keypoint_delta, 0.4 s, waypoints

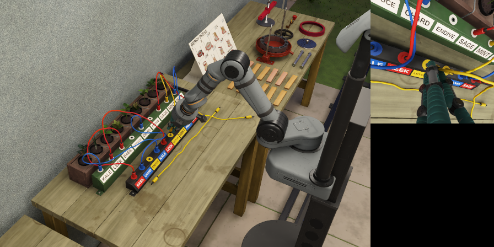R -14 1321 1491, -30 87 38, -53 -49 69, 16. Base. Camera 1417, 2 66 76, 100 -3 0

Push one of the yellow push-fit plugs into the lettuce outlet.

R500510501494494510504503497 B500500500
